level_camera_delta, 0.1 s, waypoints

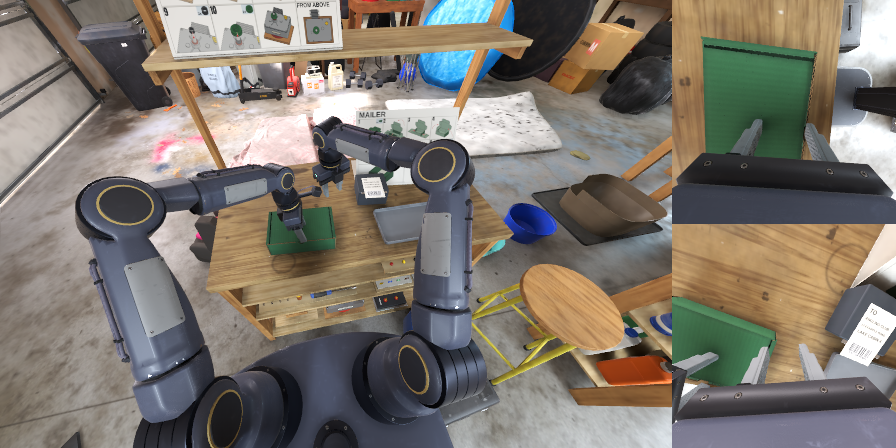R -12 537 574, 3 99 11, 83 -8 55, 42. L -112 601 445, 18 98 -3, 13 -5 -99, 62. Base. Head -12 52. Camera 1561, 0 79 62, 100 0 0

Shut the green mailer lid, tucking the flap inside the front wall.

R533486496508479486500 L493485501499500500508 B500500500 E501498
